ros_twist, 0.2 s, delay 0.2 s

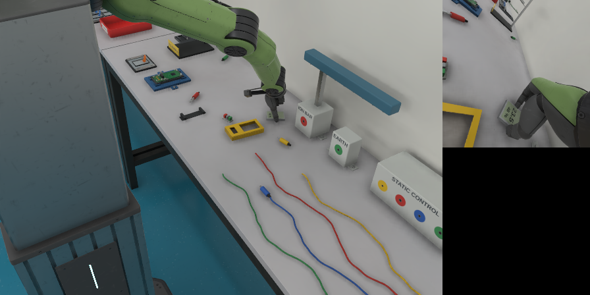R 123 -722 815, -11 -19 -98, 84 -54 1, 25, tips 14 16 124, 14 70 125, 6 44 67, -10 40 59. Base. Camera -787 46 1635, 66 -40 -64, -52 -85 0

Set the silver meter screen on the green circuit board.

twist: {linear: {x: 0.001, y: -0.004, z: 0.074}, angular: {x: 0.00, y: 0.00, z: 0.00}}
gripper: {position: 0.010}
thumb: {thumb_x: -0.004, thumb_y: -0.038, thumb_z: 0.014}
index: {index_x: -0.003, index_y: 0.035, index_z: 0.019}
middle: {middle_x: 0.000, middle_y: 0.000, middle_z: -0.007}
ring: {ring_x: 0.000, ring_y: 0.004, ring_z: -0.008}
cmd_vel: {linear: {x: 0.000, y: 0.000}, angular: {z: 0.00}}
